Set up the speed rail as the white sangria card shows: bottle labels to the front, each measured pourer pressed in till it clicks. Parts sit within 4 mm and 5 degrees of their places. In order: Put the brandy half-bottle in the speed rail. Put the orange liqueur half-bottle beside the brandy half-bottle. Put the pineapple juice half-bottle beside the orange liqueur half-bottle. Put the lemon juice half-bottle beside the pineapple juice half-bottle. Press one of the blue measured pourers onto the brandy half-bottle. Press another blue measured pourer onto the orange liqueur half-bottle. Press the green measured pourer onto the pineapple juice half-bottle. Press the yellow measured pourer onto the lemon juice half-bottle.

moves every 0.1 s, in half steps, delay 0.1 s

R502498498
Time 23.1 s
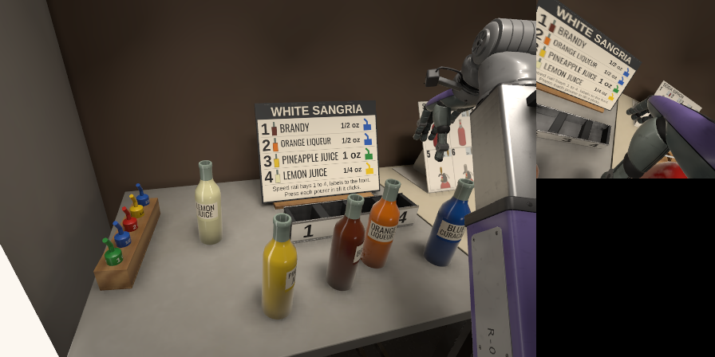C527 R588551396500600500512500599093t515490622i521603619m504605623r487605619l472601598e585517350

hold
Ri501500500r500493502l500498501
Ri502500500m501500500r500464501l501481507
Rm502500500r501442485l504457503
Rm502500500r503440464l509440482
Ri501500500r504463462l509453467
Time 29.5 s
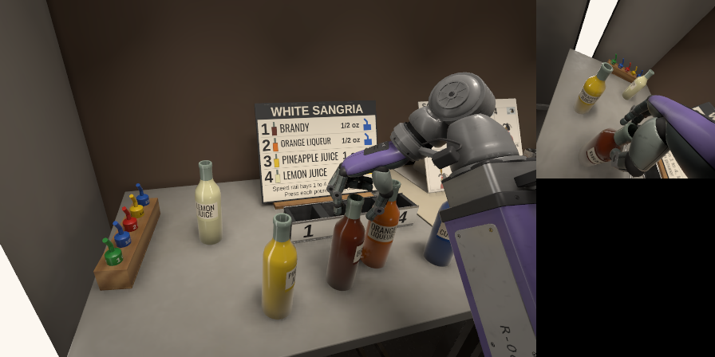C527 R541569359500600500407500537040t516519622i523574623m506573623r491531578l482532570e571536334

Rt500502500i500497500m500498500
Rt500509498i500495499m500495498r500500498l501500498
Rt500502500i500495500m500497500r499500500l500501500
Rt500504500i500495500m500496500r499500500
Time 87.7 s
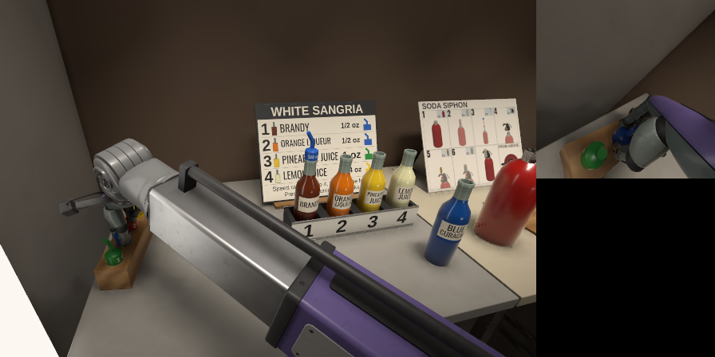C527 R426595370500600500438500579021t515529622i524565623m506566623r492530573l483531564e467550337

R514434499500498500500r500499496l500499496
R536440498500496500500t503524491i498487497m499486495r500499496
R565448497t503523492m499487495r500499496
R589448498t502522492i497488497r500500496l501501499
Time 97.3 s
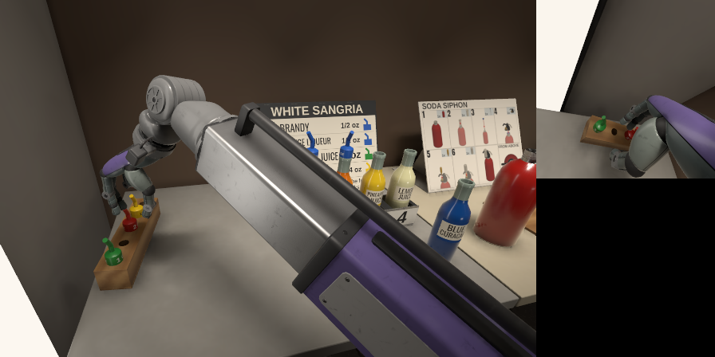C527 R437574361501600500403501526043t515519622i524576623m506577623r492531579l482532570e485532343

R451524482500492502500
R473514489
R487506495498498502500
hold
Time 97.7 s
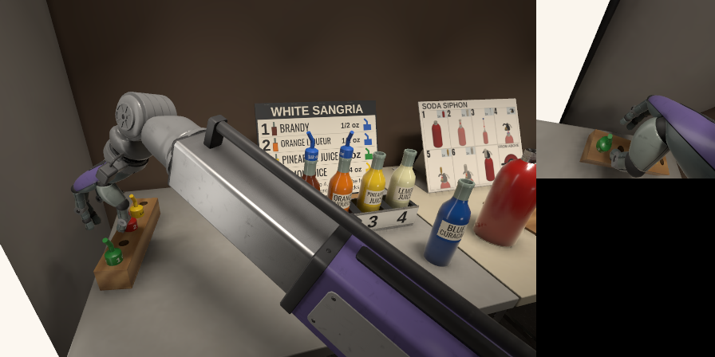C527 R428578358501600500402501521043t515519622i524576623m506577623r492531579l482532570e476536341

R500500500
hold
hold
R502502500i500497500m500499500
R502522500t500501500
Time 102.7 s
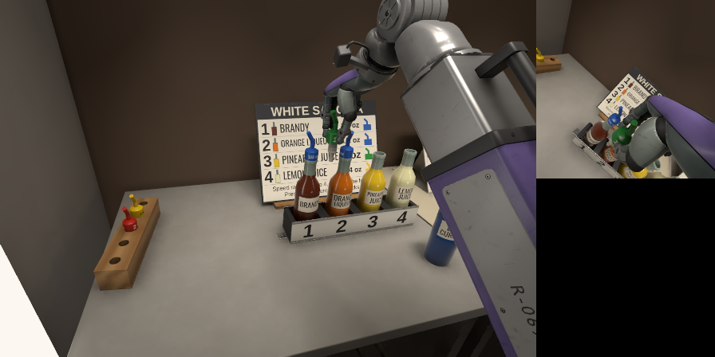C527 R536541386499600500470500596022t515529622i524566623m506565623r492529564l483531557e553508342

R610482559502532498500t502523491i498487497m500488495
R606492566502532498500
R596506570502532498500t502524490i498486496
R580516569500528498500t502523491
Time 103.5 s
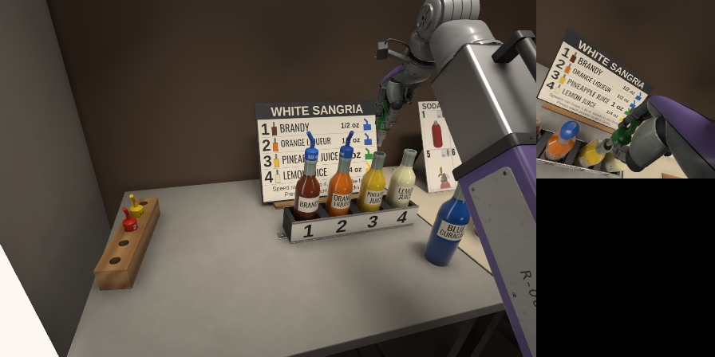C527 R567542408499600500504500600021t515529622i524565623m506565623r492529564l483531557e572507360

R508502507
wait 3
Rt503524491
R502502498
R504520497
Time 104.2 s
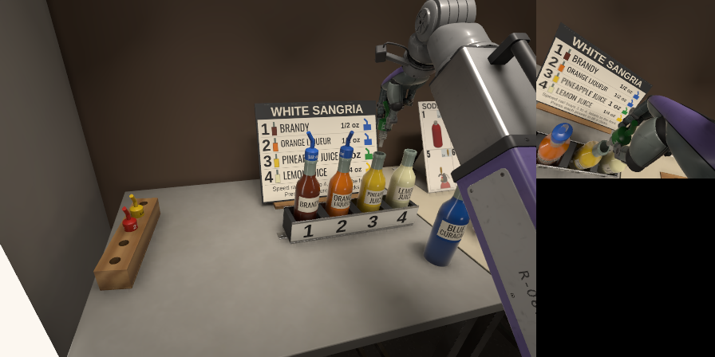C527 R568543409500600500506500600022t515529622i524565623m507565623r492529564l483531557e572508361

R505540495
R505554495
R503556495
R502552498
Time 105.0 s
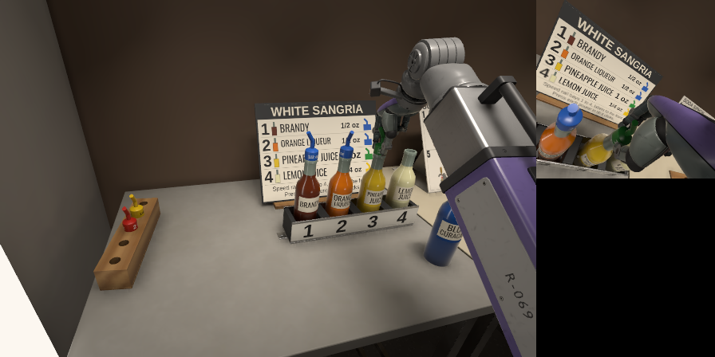C527 R569558409500600500506500600021t515529622i524565623m506565623r492529564l483531557e573521360

R502524500t503526489i498486496m500486494
Rt503529487i497483495m499484493
Rt504531486i497482495m499483493
Rt504533484i497481494m499482492
R502516500498502500500
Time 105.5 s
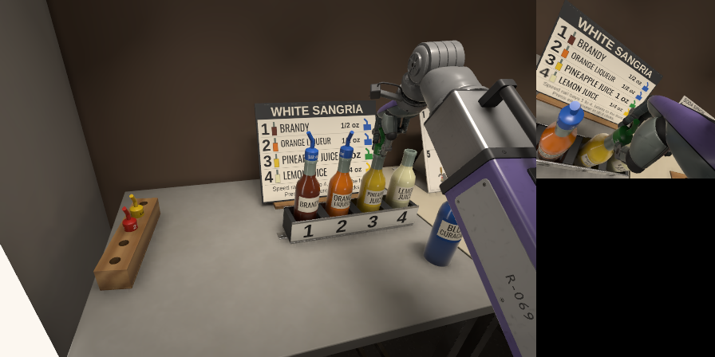C527 R569558409500600501506499600020t515530621i524566623m505565622r492529564l483531557e573522359

R502504500498504500500
R502496500498506500500
R502492500498506500500
R502490500t504531486i496483495m500483493
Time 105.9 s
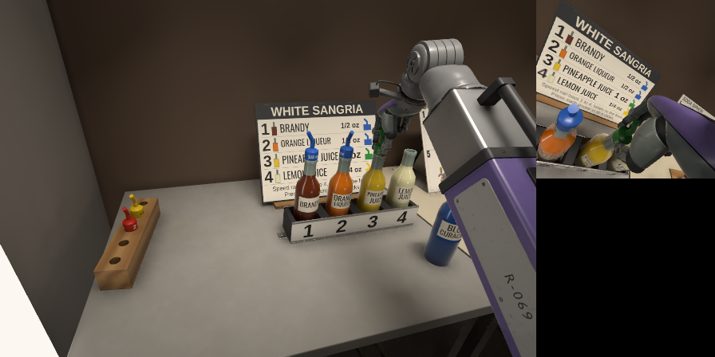C527 R568558409500600500509500600021t515530621i525565623m505565622r492529564l483531557e572521359

R502488500t504530487i497484496m500484494
Rt504528488i497485496m500485494
R502490498t503526489i498485496m500486494
Rt503523491i498487497m500487495
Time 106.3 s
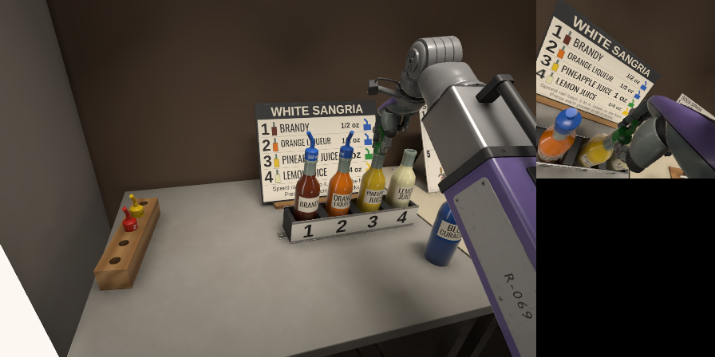C527 R568557409500600500510500600021t515530621i524566623m505565623r492529564l483531557e572520360

Rt502521492i498488497m500488495
Rt502520493i498489498m500489496
Rt502519493i498490497m500490496
hold
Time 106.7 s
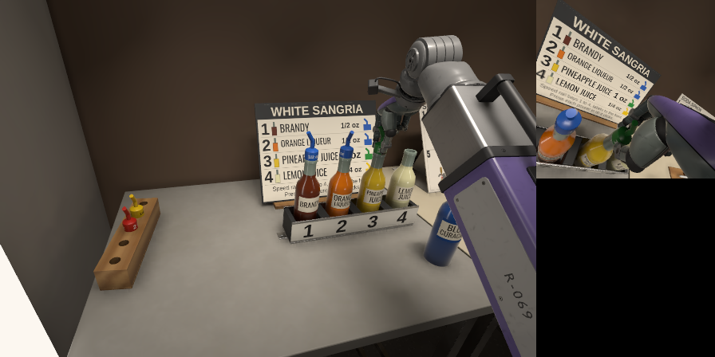C527 R568557409500600500510500600022t515529622i524566623m506565623r492529564l483531557e572520360

hold
Rt502521493i498489498m500489496
Rt503527489i498486497m500486494
Rt503528488i498485496m500485494
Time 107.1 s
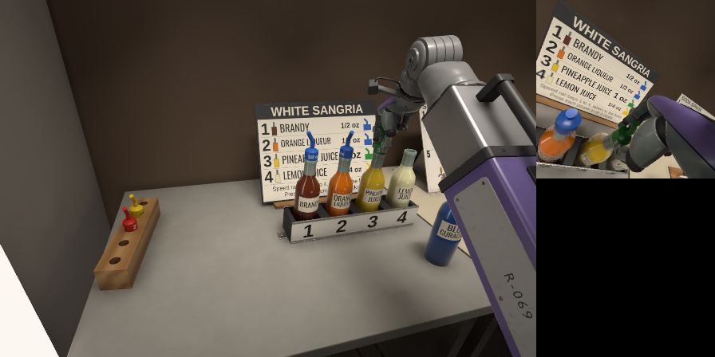C527 R568557409500600500510500600022t515529622i524566623m506565623r492529564l483531557e572520360

Rt502525489i498486496m499486494
Rt502524491i497487497
Rt502523491i497488497m499487495
Rt502522491i498488497m500488495
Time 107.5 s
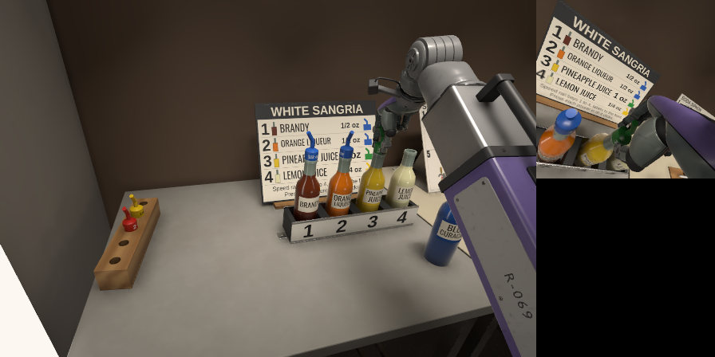C527 R568557409500600500510500600021t515529622i524566623m505565623r492529564l483531557e572520360

Rt502521491i499489497
Rt502520492m500489495
Rm500489496
Rt502522491m500488495
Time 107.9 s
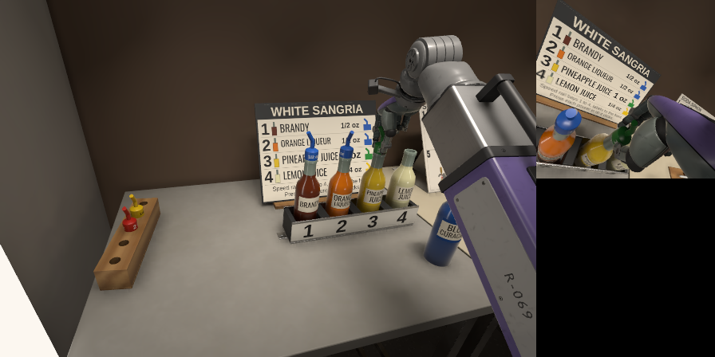C527 R568557409500600500510500600022t515529622i525566623m506565623r492529564l483531557e572520360

Rt502524490i498488497
hold
hold
Rm499487494
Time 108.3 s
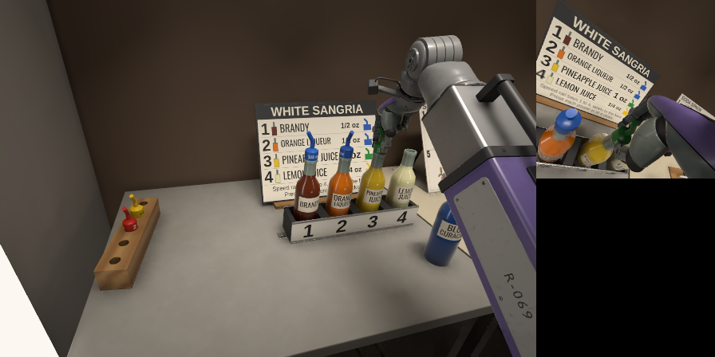C527 R568557409500600500510500600021t515529622i525566623m506565623r492529564l483531557e572520360

R502496498t501516495i498492499m500491497r500500499
R502502498t500504499i500498500m500498499r500500499l500500501
R502506498t500499500i500500499m500501500r500500499l500500499
R502504498i500501500r499500500l501500500
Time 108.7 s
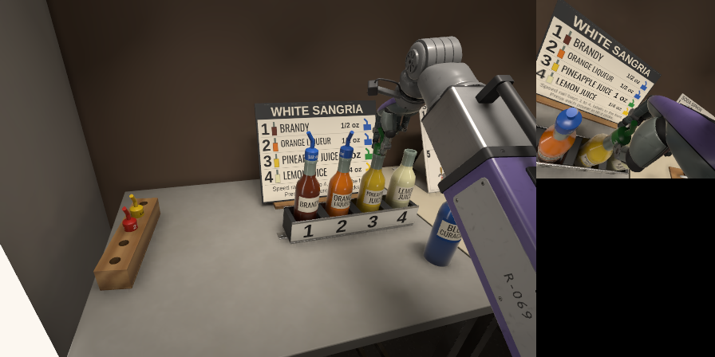C527 R568557409500600500510500600023t515528622i525566623m506566623r492529564l483531557e572521360

Rt500500499i500501500m500501500r499500500l501500500
Ri500501500m500501500r500501500l500500501
R502494500t500497500i500504500m500504500r501500500
R502472500t500493500i500507500m500507500r500500503l500500502
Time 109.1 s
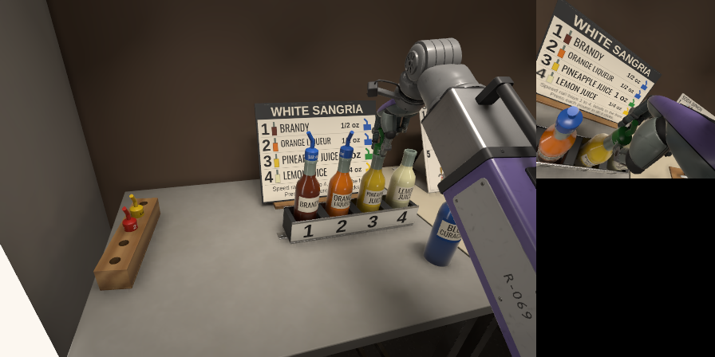C527 R568558409500600500510500600026t515526621i525568623m506567623r492529565l483531556e572521360

R502448500t500491500i499508500m500508500l500500509
R502428498t500494500i499505500r499502509l500500506
R497424496t500498501i499502500l500501509
R483436497500496500500r499502506
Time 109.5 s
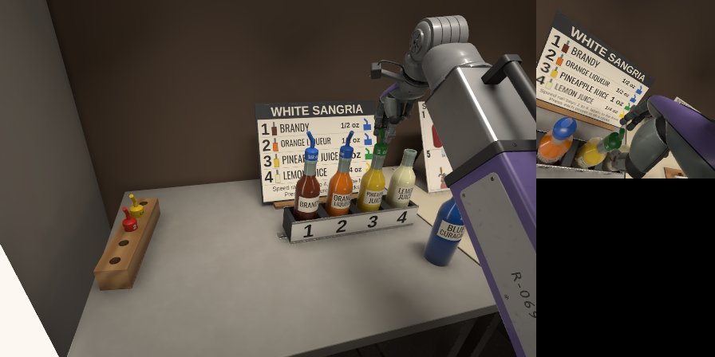C527 R568548409500600500510500600043t515518622i524576623m506576623r492530572l482531563e572514360

R460452496500490500500t500501500l500501506
R429464494500482500500r500500502l500501502
R404470492500478500500r500500502l500501502
R392476492500476500500r500500501l500501502
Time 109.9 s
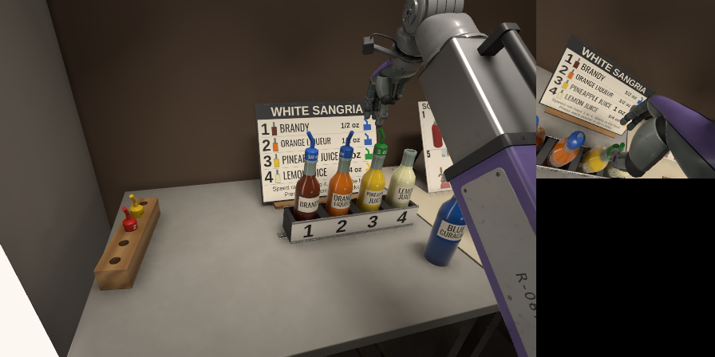C527 R559539408500600500502500600042t515519622i524576623m506576623r491531577l482532569e567505361

R386480491500476500500
R381486490500474502500
R381494490500474502500
R383502490500474502500
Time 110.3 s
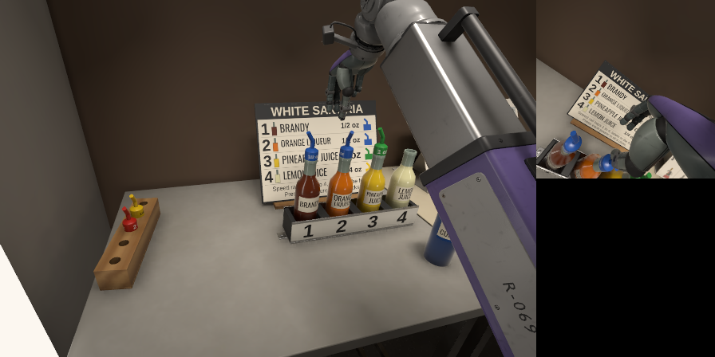C527 R536536407501600500486500599042t515519622i524576623m506576623r491531578l482532570e552501361

R383510490500474502500
R385520489500474502500
R387530489498474502500
R387538489498474502500
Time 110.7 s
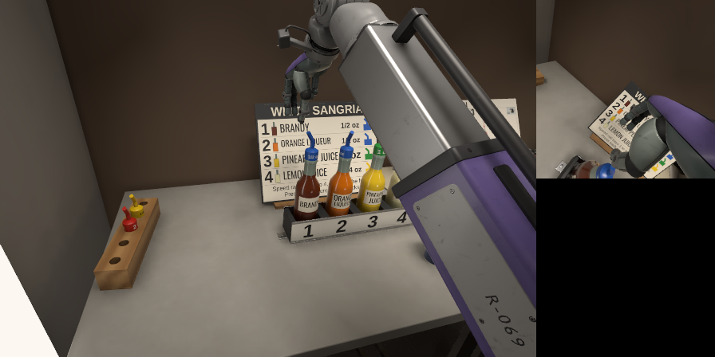C527 R514538405501600500469500595042t515519622i524576623m506576623r491531578l482532570e536502361

R389544489500474502500
R393548488500474502500
R395552487500474502500
R395554487500472502500
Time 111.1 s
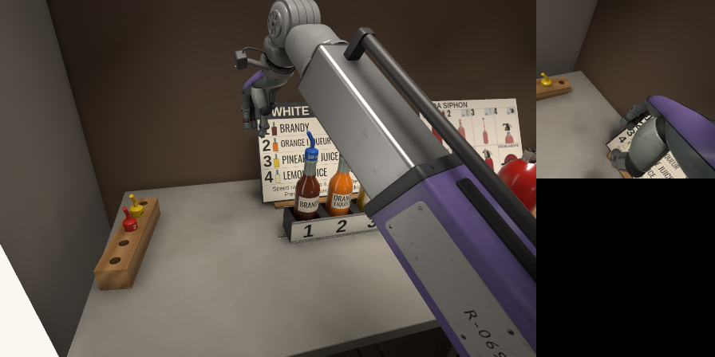C527 R492547403501600500453501588042t515519622i524576623m506576623r491531578l482532570e521509362

R396554489500474502500
R394554490500474502500
R394552490500474502500
R391550488500474502500
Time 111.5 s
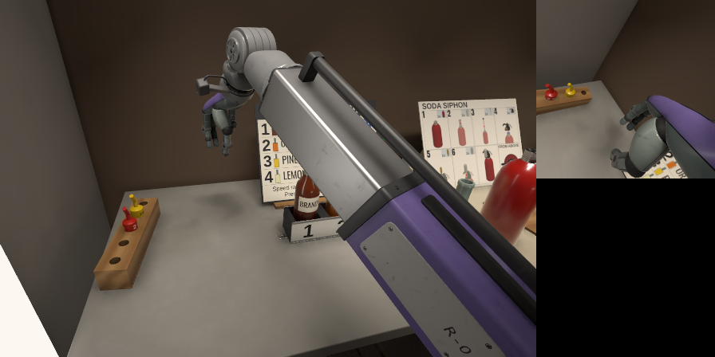C527 R471557401501600500439501579042t515519622i524576623m506576623r491531578l482532570e507517363

R392548490498474502500
R392546490500474502500
R392546490500472502500
R392546490500474502500
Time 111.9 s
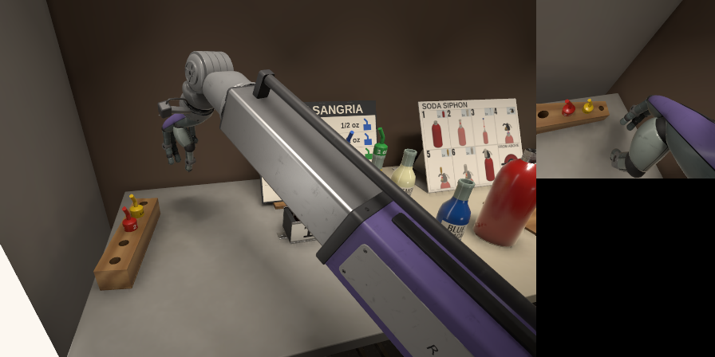C527 R450567399501600500426501567042t515519622i524576623m506576623r491531578l482532570e491525365

R396546491500476502500
R406544491500478502500
R423536492500480502500
R443526494500486502500
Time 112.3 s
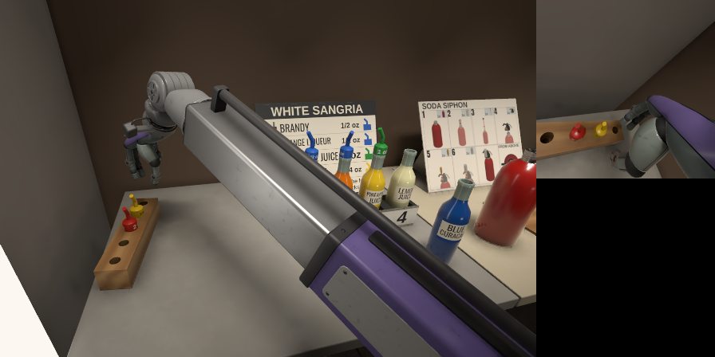C527 R431575397501600500416501554042t515519622i524576623m506576623r491531578l482532570e475532368

R465516497500490502500
R483508497
R493504497
R498500498
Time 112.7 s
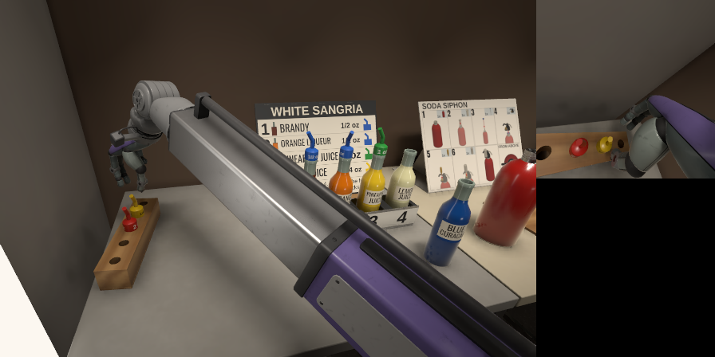C527 R424579396501600500413500549042t515519622i524576623m506576623r491531578l482532570e468535369

hold
hold
hold
R502520500t500502500i500498500m501498500
R502544500t500503500i499497500r500500499
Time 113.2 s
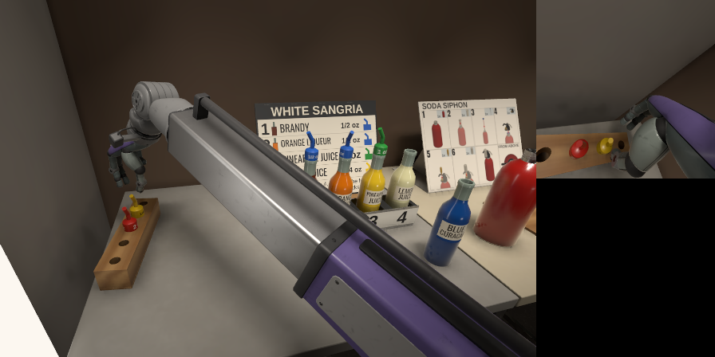C527 R423579396500600500413500549042t515519622i524576623m506576623r491531578l482532570e467536369

R502566500t501510498i499493499m500495499r500499496l501500498
R502570502t500499500i500499500m500499500r500500499l500500501
R502562502t500498501
R502546500r500500501
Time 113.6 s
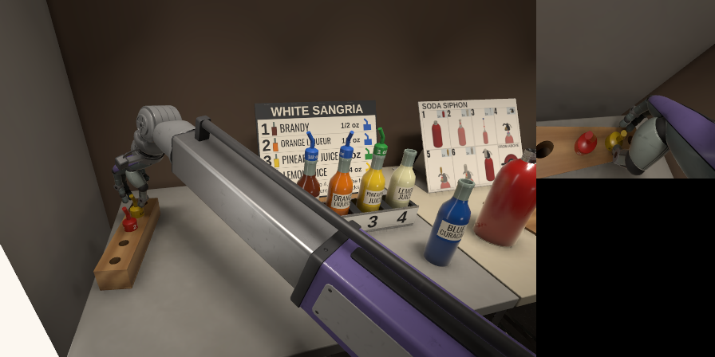C527 R423592397500600500413500549034t515524621i523572623m506573623r491531577l482532569e467545369

R502524498
hold
R502500500
hold
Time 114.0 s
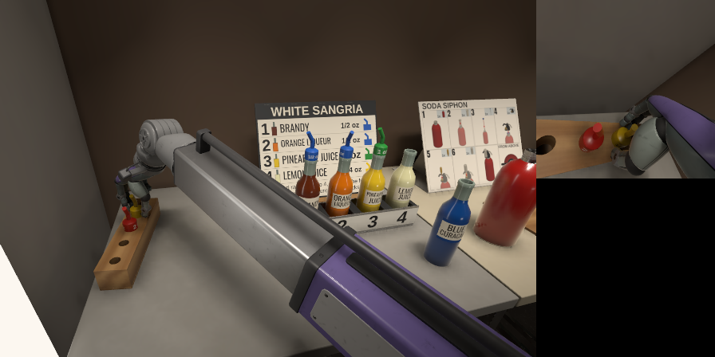C527 R423596397500600500413500549037t515521622i524573623m507573623r491531578l482532570e468551369

hold
Rt500505500i500495500m500496500
Rt500507500i500494500m500493500
Ri500493500m500495500
Rt500505500i500494500m500495500
Rt500501500i500497500m500499500
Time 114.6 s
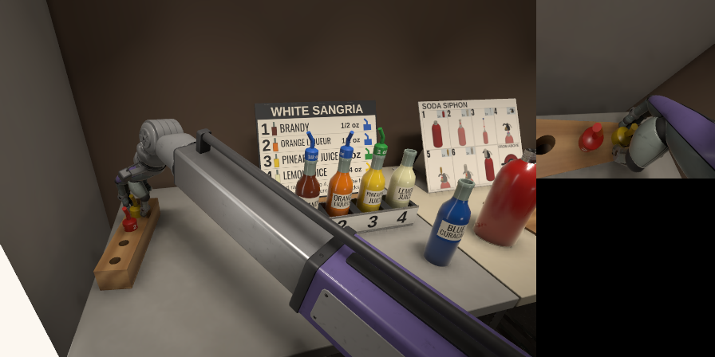C527 R423596397500600500413500549026t515527622i524568623m506568623r491531578l482532570e468551369

Rt501512496i499494499m500495498r500499498l501500499
Rt502523491i498489497m499490496r500499496l502499496
Rt503528488i498485496m499487495
R502488498t503522491i498487496m499489495r500499496l502499496
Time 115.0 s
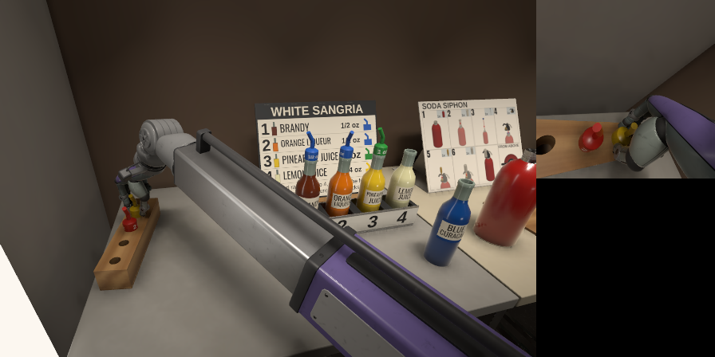C527 R423596397500600500413500549022t515529622i524566623m506566623r491531577l482532569e468551369

R502470498t502518493i498488497m500491496r500499496l502500496
R502450500r500499496l501499496
R502436500t502519493r500499496l501499496
R515434503500504500500r500499496l500500496
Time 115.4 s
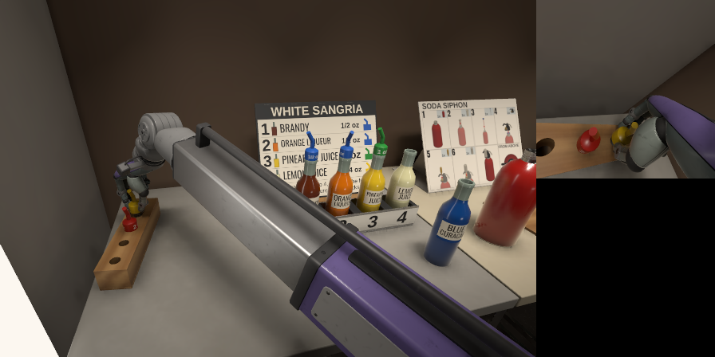C527 R423592397500600500413500549022t515529621i524566623m506566622r492530573l484531563e468547369

R538444506500510500500r500499496
R568456514500518500500r500499496
R594460521500524500500r500499496l500501498
R611460524500526500500
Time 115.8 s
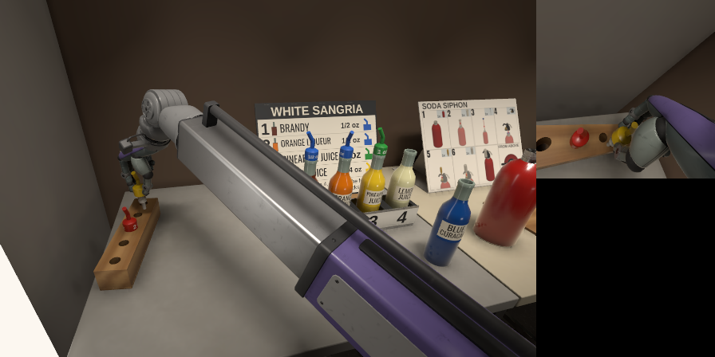C527 R429581398500600500416500554022t515529621i524566623m506566622r492528568l483530559e472538369

R618460524500528500500t502522492i498487497m500490497r500500497
R618462526500528500500t503525490i498485496m500488496
R618462526500530500500t503527488i498483495m499487495r500501498
R620462526500530498500r500501498
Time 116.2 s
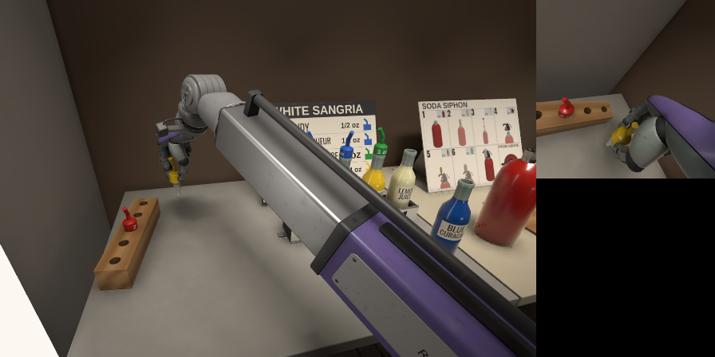C527 R451574403500600500427500568022t515529621i524566623m507566623r492528566l483531557e490532369

R620462526500528498500r500501498
R620462526500528498500
R622460525500528498500
R620460526500530498500
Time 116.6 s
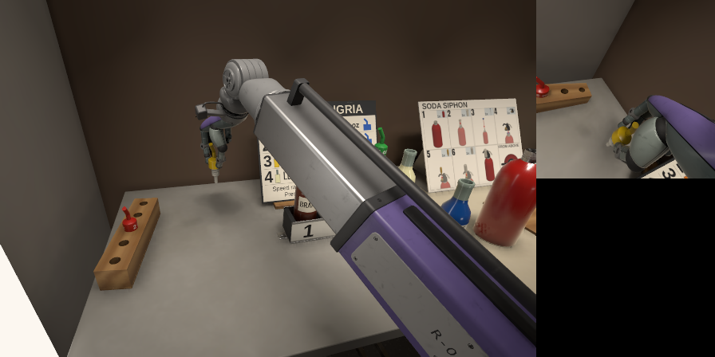C527 R473567408500600500441500581021t515530621i524565623m506565622r492529565l483531557e507527369

R618458524500530500500t503525490i497485496r500500498
R618458524500530500500
R618456524500528498500
R619456524500528498500t503524490m500489495
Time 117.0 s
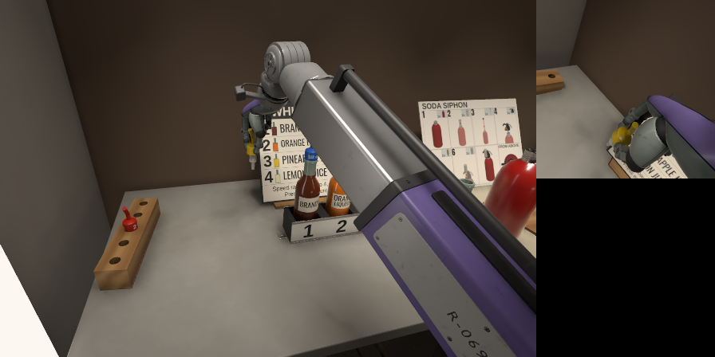C527 R496560413499600500458500591021t515530621i523566623m505565622r492529564l483531557e522521370

R619454522502530498500
R621456520502530498500t503523491
R618456518500530498500
R620456518500530498500
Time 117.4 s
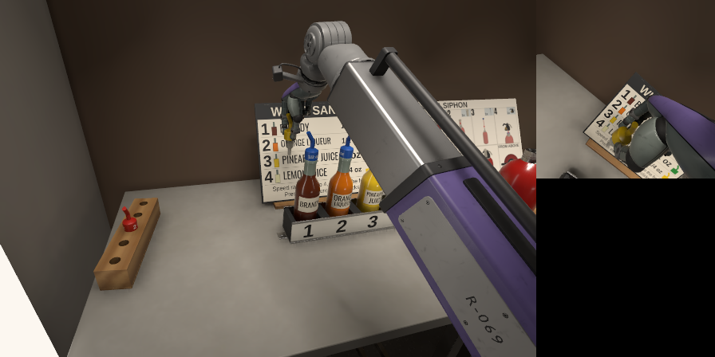C527 R518552417500600500477500597021t515530621i523566623m505565622r492529564l483531557e537514371

R620456516500530498500
R621458511500528498500t503524490
R622462507500528500500
R623466503500530500500
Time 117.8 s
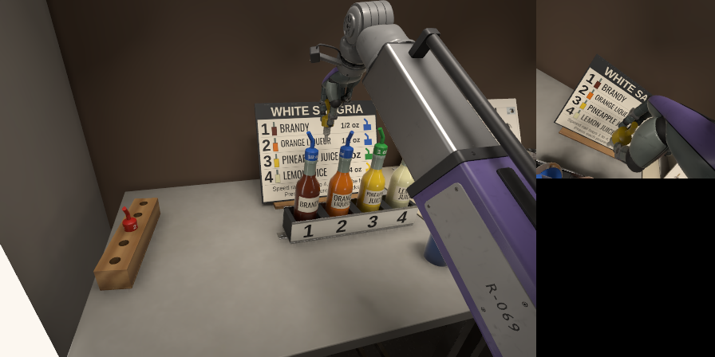C527 R538545420500600500493500600021t515529621i523566623m505565622r492529564l483531557e552507373

R624472498500530498500
R625480492500530498500
R626490486500530498500
R620502479502528498500
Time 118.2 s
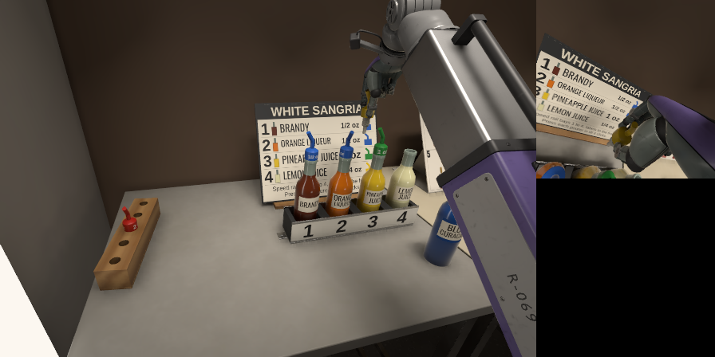C527 R564538421499600500515501599021t515530621i523566623m505565622r492529564l483531557e567503373

R607514473502526498500
R584518472500520498500
R559518477500516498500
R536512486
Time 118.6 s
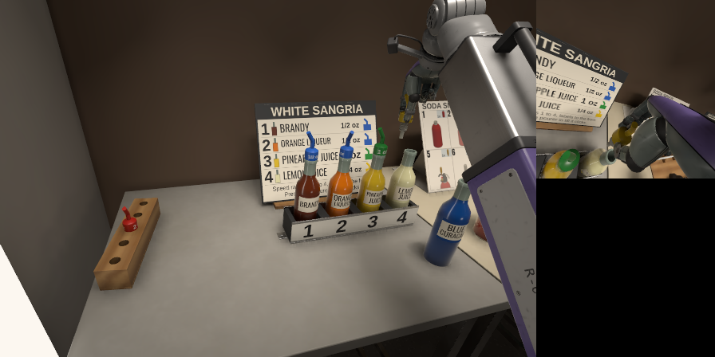C527 R584540417500600500532500595021t515530621i523566623m505565622r492529564l483531557e580505368

R521508492500504500500t501517494i499488497m501492497l501500500
R509502496500502500500
R504500497m500493497
hold
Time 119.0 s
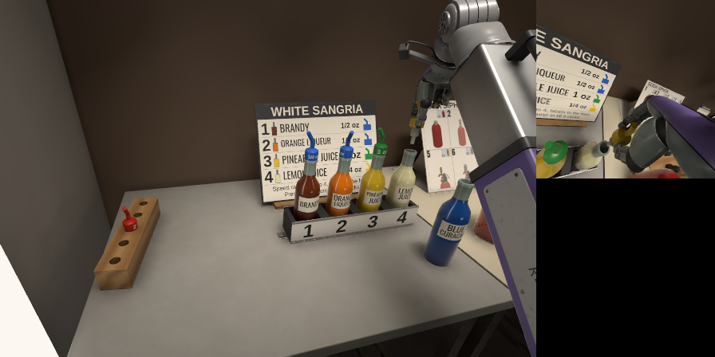C527 R589542415500600500536500593022t515529622i524566623m507565622r492529564l483531556e583507367

hold
Rt502519493m500492497
hold
R502500498
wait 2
R500498498
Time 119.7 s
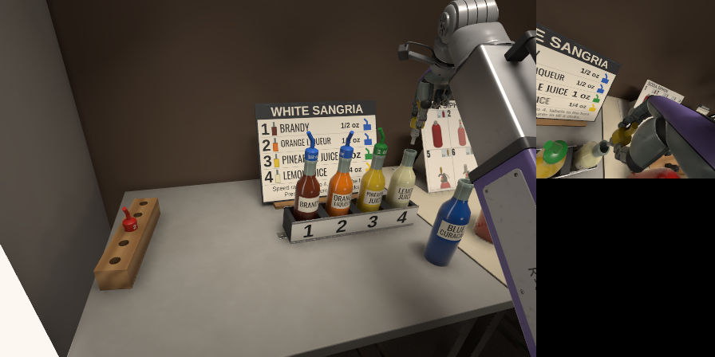C527 R589543415500600500536500593022t514529621i524565623m506566622r492529564l483531556e583507367

hold
hold
R503520495t503521493i498487497m500491497
R503540493t503522492i497486496m499490497
R503556493
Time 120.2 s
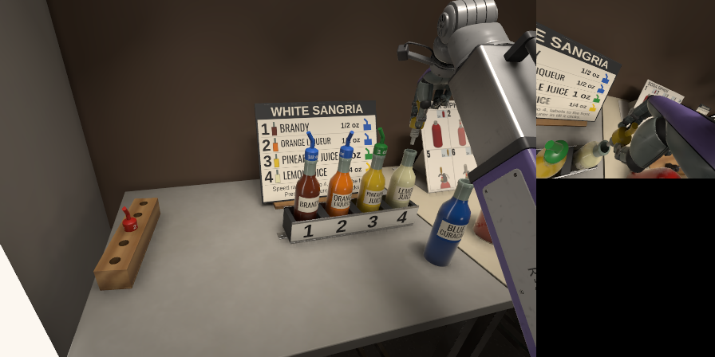C527 R589543414500600500536500593022t515529621i524565623m507566622r492529564l483531556e583508367

R501556496
R502552498
R502546498
R502538498
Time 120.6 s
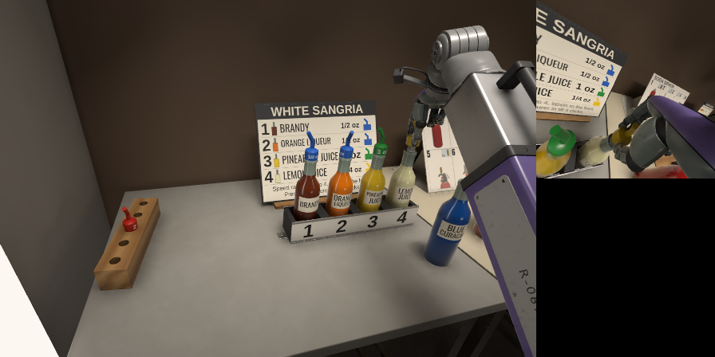C527 R589554414500600500536500593022t515529621i523566623m506565622r492529564l483531556e583518365

R502532498t503521493
R502526498t503523491i499485496
Rt504528488i499484496m500487495
R502522500t504531485i498481494m500484493
